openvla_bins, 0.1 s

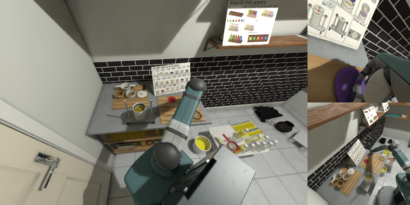R 393 -47 1084, 3 62 78, 49 -69 53, 0, tips 18 34 106, 19 56 107, 7 43 69. Base. Head -39 49. Camera 1598, 0 -66 -75

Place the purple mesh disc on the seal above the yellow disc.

128 127 127 128 128 128 0 128 128 128 128 128 128 128 128 128 128 128 128 128 128
